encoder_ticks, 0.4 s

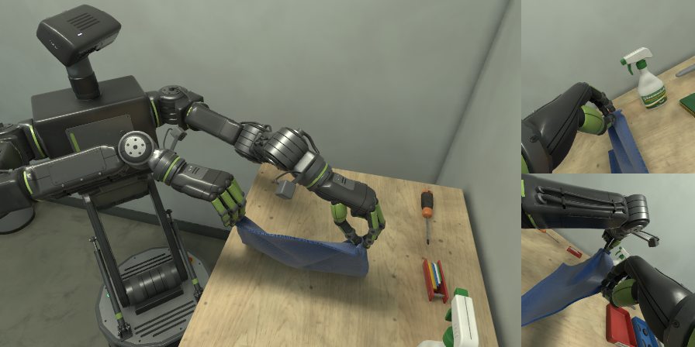R joints 104 7 -84 85 -123 50 -129, 543 181 1134, 35 29 -89, 64 62 46, 0, tips 17 43 122, 22 59 126, 4 57 125, -12 52 122, -28 54 109. L joints 86 25 -42 56 13 -86 54, 723 359 1134, 33 11 -94, -66 -68 -31, 0, tips 16 -41 122, 23 -57 125, 6 -56 124, -10 -43 56, -22 -42 51. Torso joints 379. Camera 1014 -14 1655, -68 37 -63, 49 87 -1
3233,2122,1087,3021,649,2618,581,0,17,43,122,22,59,126,4,57,125,-12,52,122,-28,54,109,3021,2330,1573,2685,2192,1074,2661,0,16,-41,122,23,-57,125,6,-56,124,-10,-43,56,-22,-42,51,379

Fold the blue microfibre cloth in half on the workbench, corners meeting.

3313,2093,1140,2973,711,2647,559,0,17,54,118,21,47,121,4,53,123,-12,51,122,-28,54,109,3094,2343,1595,2700,2182,1056,2622,0,17,-54,117,22,-49,122,5,-51,122,-10,-43,56,-21,-41,52,379
